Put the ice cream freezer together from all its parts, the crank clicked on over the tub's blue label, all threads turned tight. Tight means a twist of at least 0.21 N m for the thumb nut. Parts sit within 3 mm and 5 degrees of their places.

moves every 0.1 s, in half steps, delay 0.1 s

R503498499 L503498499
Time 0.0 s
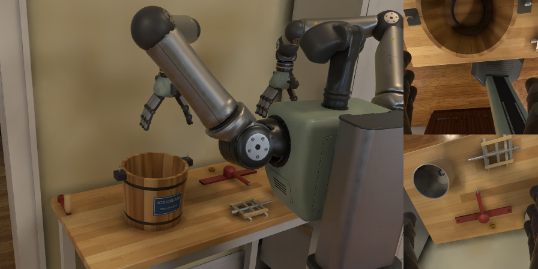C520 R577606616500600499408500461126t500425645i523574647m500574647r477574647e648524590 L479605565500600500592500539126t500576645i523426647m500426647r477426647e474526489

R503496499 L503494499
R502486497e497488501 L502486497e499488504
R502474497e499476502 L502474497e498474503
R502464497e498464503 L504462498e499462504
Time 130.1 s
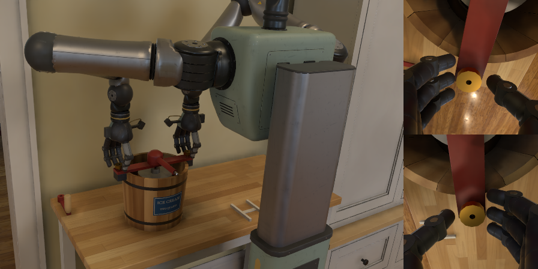C520 R497643598500600500446500584034t500473645i523525646m500525647r477525646e538513624 L442642562500600500568500427034t500527645i523476647m500475647r477475647e410545503

R504498498500504500500t500505500i500496500r500495500 L503498497500506500500t500495500i500506500m500501500r500505500
R504498498500506500500t500505500i500495500m500500499r500496500 L503498497500506500500t500495500r500505500
R503498497501510501500t500505499i500499500m500495499r500499500 L504498498500508500500t500494498i500503499m500505498r500502499
R503500497501526501500t500511496i500496499m500491498r500496499 L503498497499524501500t500488495i500505498m500509497r500504498
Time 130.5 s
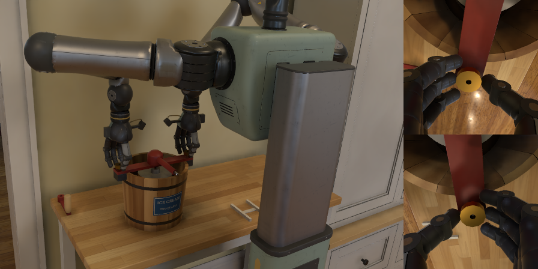C520 R497643598500600500450500586026t500480645i523518646m500523647r477518646e538513624 L442642562500600500565500424027t500521645i523482647m500476647r477482647e410545503

R503500497499546501500t500516493i500493497m500488497r500493497 L503498497499548501500t500490496
R501498499499576501500t500513495i500495498r500494498 L501498499500578500500t500490497i500504499m500511498r500504499e501496501
R500498500500602500500i500495499m500486497r500495499 L499498499500604500500i500503499m500512497
R499498501500612500500t500510496i500498500m500486496r500498500 L499496499499614499500t500491497m500513497r500503500e501494501
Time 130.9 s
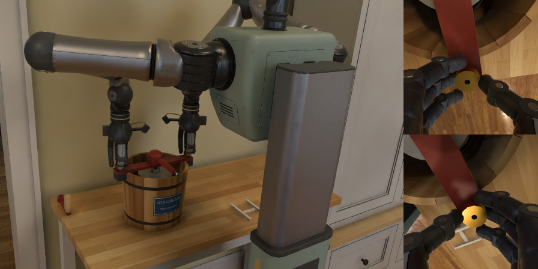C520 R497643597500600500492500600023t500483644i523513644m500523647r477512644e540516627 L442642562500600500525500403023t500517644i523487645m500476647r477485645e410545503

R499498501499614501500 L500498500499616499500t500490496i500502499
R499498501499614501500t500509497i500501500m500488497r500501500 L499498501499618499500t500489496i500503500m500515496r500503500
R500498503499612501500t500507498e506528517 L499498501497618500500t500490497i500502500r500501500e500492506
R500498503500614500500i500502501m500489498r500502501 L500498503497618500500t500491497i500501500m500514496
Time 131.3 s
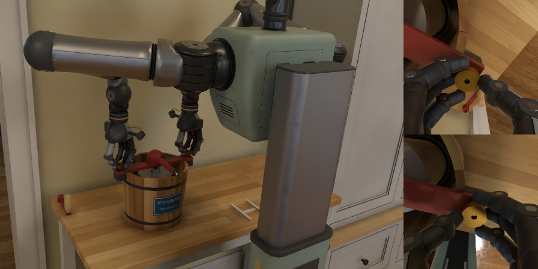C520 R496643598500600500570500572023t500483644i523512644m500523647r477511644e542523632 L441642562500600500441501419023t500517644i523489644m500476647r477488645e410544502

R500498503500614500500t500506498 L500498503499618499500t500493497i500499500m500512497r500499500
R500498503499614501500i500502501r500502501 L500498503499618499500t500494498i500498501m500511498r500498501e500496506
R503498503499614501500t500505498m500490497 L503498503500618500500t500496499
R503498503499614501500t500504498m500491497r500502500 L503498503499618501500t500497499i500498501m500511498r500498501e499488510
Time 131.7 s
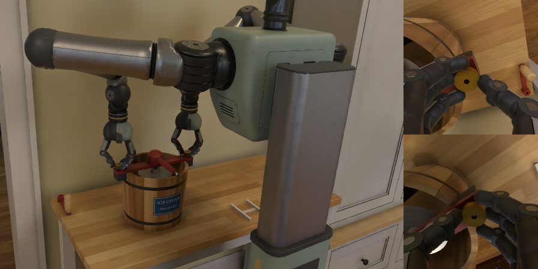C520 R496643598500600500600500494023t500482644i523513645m500523648r477513645e544529636 L441642563501600500400501495023t500517644i523489645m500475648r477487645e410543503

R503498503500614500500i500502500 L503498503499618501500t500497499m500510497r500498500
R504498504500614500500t500503499e507526510 L503498503499618501500t500498499i500498500r500498500
R506498503500614500500t500505498i500501500m500489497 L504498501499618499500t500499499m500509497
R506498503500614500500t500507498i500499500m500488497r500499500 L504498501499618499500i500498500m500509498e502494510
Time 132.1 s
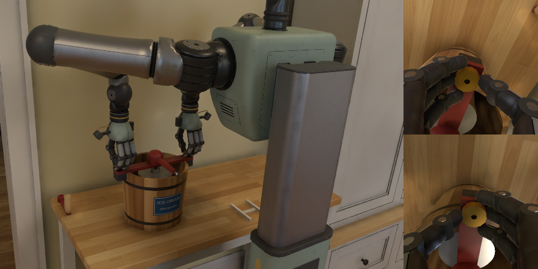C520 R496643599500600500561500421024t500482644i523515645m500524647r477514645e546536639 L441642563500600500433500574024t500518645i523487645m500476647r477485646e410541505

R506498503500616500500t500508498i500498500r500498500e509524511 L504498501500618500500t500496499i500499500m500510498
R507498501500614500500e501500501 L506498503500618500500t500493498i500501500m500511498r500501500
R506498500500614500500e501498501 L507498501500618500500t500492497i500502499m500511497r500502499
R506498497500612500500t500505498m500489497e501508501 L507498498499616499500i500502500
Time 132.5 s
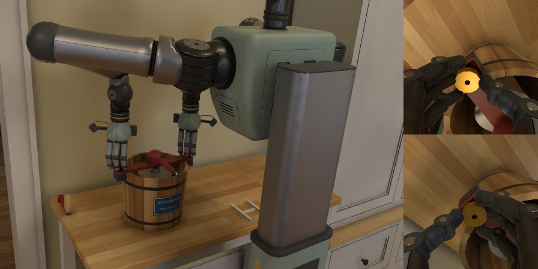C520 R497643599500600500479500402023t500483645i523513645m500524648r477513645e548540641 L442642564500600500516500599023t500518644i523486645m500477648r477485646e411539506

R506498497499612501500t500503498i500501500m500490497r500501500e500498497 L506498497497616500500t500494498r500501500
R506498497499614501500t500502499i500502500r500502500 L506498497500618500500e503496506
R506498497500614500500t500502500m500491498r500503501e497500497 L504498496500618500500
R503498497500614500500t500503499m500490497r500501500e497498500 L504498496499616499500t500495498m500510497
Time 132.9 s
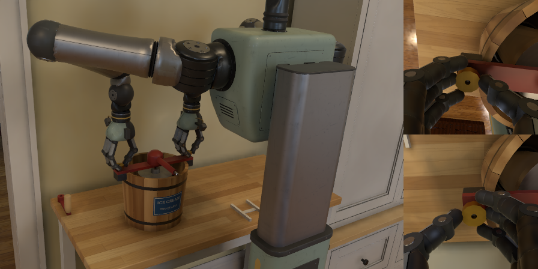C520 R498643599500600500412500452024t500482645i523514645m500524648r477514645e548540641 L442642563500600500586500551023t500518645i523488645m500477648r477486645e411539506

R504498496500610500500t500505498m500489497 L504498496499612499500i500499500r500499500
R504498498500588500500i500499500 L503498497499590499500t500496499m500509498
R504498498500562500500t500506498r500499500e501512501 L503498497500566500500
R504498498500532500500t500506498m500489497 L503498497500534500500t500495498
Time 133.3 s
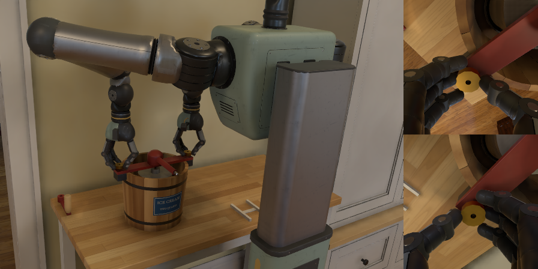C520 R497643598500600500402500522024t500481645i523515645m500523647r477514645e548542642 L443642563500600500598500479023t500519645i523487645m500478647r477486645e411537506

Ri500499500 L503498497500510500500t500494498
hold
hold
R503498500500498500500t500504499m500492498 L503498497499498501500t500496499m500507498
R503498500500496500500t500501499m500497499 L501498499499496501500t500499500m500502500
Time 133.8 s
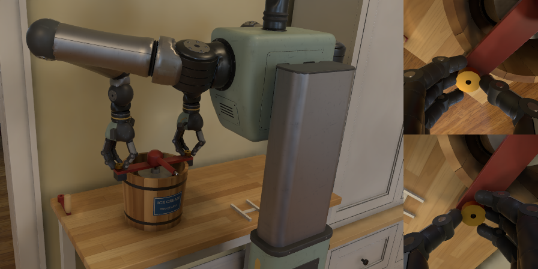C520 R497643598500600500405500530024t500482645i523514645m500523647r477514645e548543642 L443642563500600500595500470023t500519645i523487645m500478648r477485645e411538506

R503498500500494500500t500499500i500501500m500501500 L503498500500494500500t500501500m500499500
R503498500500492500500r500501500 L501498499500492500500i500499500r500499500
R503498500501480501500t500499500i500502500m500501500r500502500 L501498499500480500500t500501500i500498500m500499500r500498500
R503498500501462501500t500499500i500502500m500501500 L501498501501462501500i500498500m500499500r500498500
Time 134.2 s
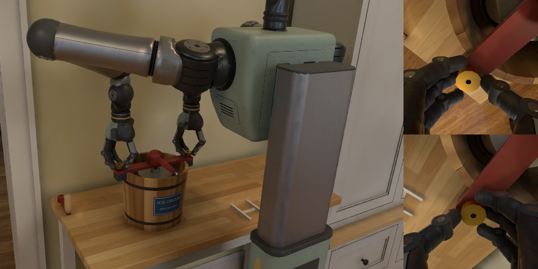C520 R498643598500600500404500526026t500480645i523514645m500524648r477514645e548542642 L442642562500600500597500474026t500520645i523487645m500476648r477485645e411538506

R501498501500430500500t500497500i500504500m500503500r500504500e496482496 L503498503501430501500t500503500i500496500m500497500r500496500e500498506
R501500501500400500500t500493500i500508501m500505500r500509501 L503498503501398501500t500507499i500491500m500494499r500492500
R501500501500388500500t500491500i500511501m500506499r500511501 L502498504501384501500t500510499i500489501m500494499r500490501
R501498501500386500500m500503499r500509501e493470490 L501498501501384501500t500508500i500490501m500497499r500492501e500504500
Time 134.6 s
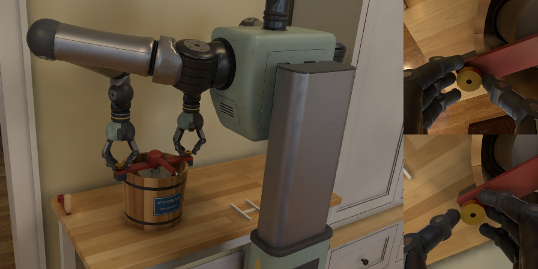C520 R497643599500600500403500476032t500477645i523518646m500527648r477518646e548539641 L442642563500600500597500525032t500523645i523482645m500474648r477481645e411538506

R500498503500384500500m500500499 L501498501501384501500t500504500m500500499r500495501
R503498500501386499500i500503500m500498500r500503500 L501498501501384501500
R500498500501384501500e490470485 L500498500501380501500m500501500e499506501
R500498500500384500500m500499500 L500498500501380501500r500499500
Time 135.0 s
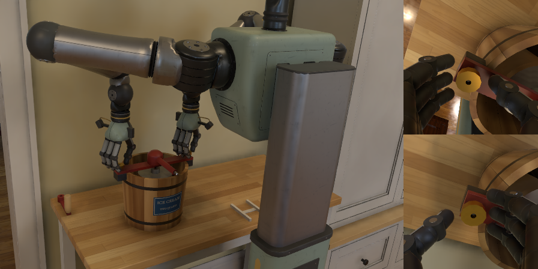C520 R497643599500600500455500411041t500471645i523527646m500529647r477527647e546533639 L442642563500600500543500590041t500530645i523473646m500471646r477473647e411540506

R500498500500386500500 L500498500501384501500
R499500499500384500500e488470481 L499498499501382501500e499504499
R500498497501382501500 L500498500501380501500
R503498497501386501500 L503498497501384501500
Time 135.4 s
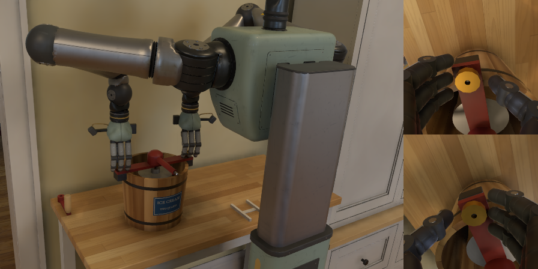C520 R496643599500600500540500408040t500470645i523528646m500528647r477528646e544526635 L441642563500600500456500590041t500530645i523472646m500472647r477472647e410541505

R503498497500384500500e486470476 L501498496501382501500e500504497
R500498497501386499500 L501498496501384501500
R501498496501386501500 L503498497501382501500
R504500496500386500500 L504498496501384501500e500504500
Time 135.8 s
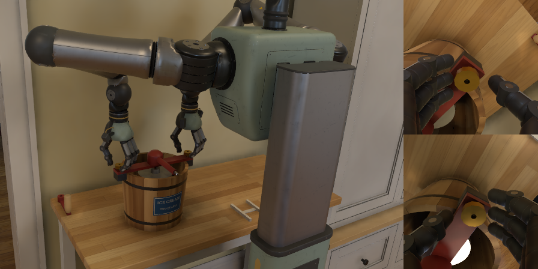C520 R496643599500600500596500471040t500470645i523528646m500528647r477528646e541519630 L441642563500600500403500523041t500530645i523472646m500472647r477472647e410542504

R506500497500384500500e492486485 L504498498501384501500
R503498497500384500500e495492490 L504498498501382501500
R506498497500384500500e500502500 L506498497501382501500
R506498497500384500500e499500499 L506498497501382501500
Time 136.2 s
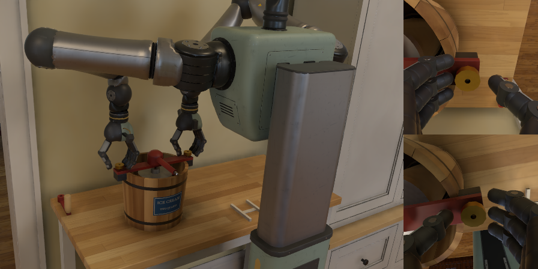C520 R496643598500600500584500554040t500470645i523528646m500528647r477528646e539515626 L441642562500600500420500439041t500530645i523472646m500472647r477472647e410543503

R506498497500386500500e500504503 L506498497501384501500
R504498498501388501500 L506498497503390500500
R506500500501384501500e500498497 L506498500503408500500
R506498500500390500500 L504498498500438500500
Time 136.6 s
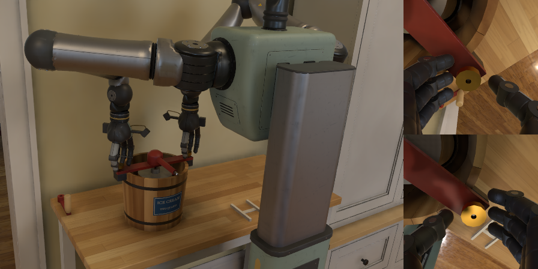C520 R496643598500600500513500599040t500470645i523528646m500528647r477528646e539515626 L441642562500600500495500400041t500530645i523472646m500472647r477472647e410544502

R506498500500412500500e497494492 L504498498500468500500
R504498501500438500500
R504500501500466500500 L503498500500498500500
hold
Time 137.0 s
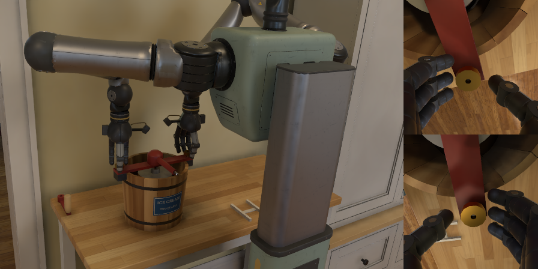C520 R497643598500600500448500586040t500470645i523528646m500528647r477528646e539513624 L442642562500600500525500403041t500530645i523472646m500472647r477472647e410545502

hold
R503498497500504500500t500502500i500499500m500498500r500499500 L503498500500502500500t500499500i500501500m500502500r500502500
Rt500505500i500495500m500494500r500495500 L504498498500504500500t500495500i500505500m500505500r500505500
R504498498500504500500t500509500i500492500m500491500r500492500 L504498498500506500500t500492500i500508500m500508500r500509500
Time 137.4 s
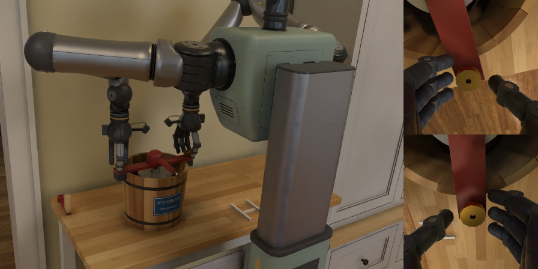C520 R497643598500600500445500584040t500470645i523528646m500528647r477528646e539513624 L442642562500600500524500403040t500530645i523472646m500472647r477472647e410545502

R504498498500506500500t500511500i500490500m500489500r500489500 L504498498500506500500t500489500i500510500m500510500r500511500
R504498498500506500500t500502500i500500501m500499500r500500501 L504498498500506500500t500497500i500499500m500501500r500500499
R504500496500510500500t500504498i500501499m500497498r500500499 L503498497500508500500t500497498i500500499m500502498r500500499
R505500494500526500500t500511495i500497498m500492497r500497498 L504498496500526500500t500490495i500503498m500507497r500503498
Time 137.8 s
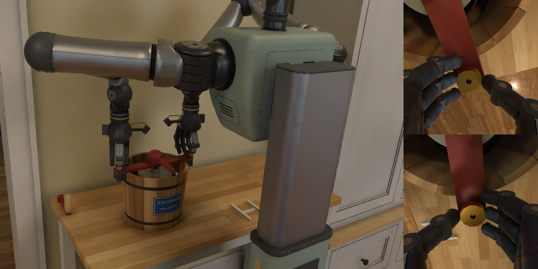C520 R497642598500600500448500586026t500479645i523520647m500523648r477519647e539513624 L442642562500600500520500402027t500522645i523480646m500477647r477481646e410545502

R504498496500546500500t500520490i500490496m500487495r500491496 L503498497499548501500t500481491i500510497m500512496r500509497e499494504
R503498497500576500500m500486495r500491497 L501498499499578501500t500482492i500509497m500513496r500509497
R499498499499602501500t500518492i500491497m500481494r500491497 L500496500500602500500t500482493i500509498m500518495r500509498e500492500
R499498501499612501500t500516493i500494499m500479494r500494499 L499496501499612499500m500519495
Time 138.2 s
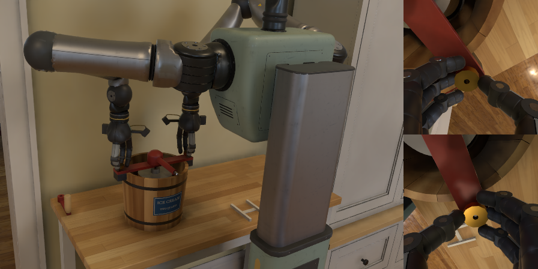C520 R497643597500600500481500598023t500485642i523514643m500525647r477514644e539516627 L441642561500600500484500401024t500517642i523486644m500475646r477487644e410544502

R499498501500614500500 L499498504497614500500i500504499m500521494r500504499
R500496503500612500500t500516493m500478494r500498500 L500498506497616500500t500484493i500503499m500523493r500503499
R499498504499614501500i500498500m500477493r500498500e509528517 L502496504499618499500t500483493i500503500e500492508
R502498504499614501500t500517493 L503496506500616500500r500502500
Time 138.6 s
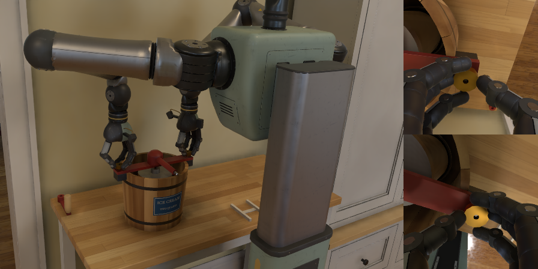C520 R496643597500600500562500579022t500485642i523508642m500525647r477508642e541523632 L440642562500600500415500448023t500515642i523492642m500475647r477493642e410543503

R502496504500614500500 L504498504500616500500
R502498504500616500500 L504498504499616501500e501490514
R504498504499616501500 L506498505499618501500
R504498504499616501500t500515494m500477494 L507498504497618500500t500485494
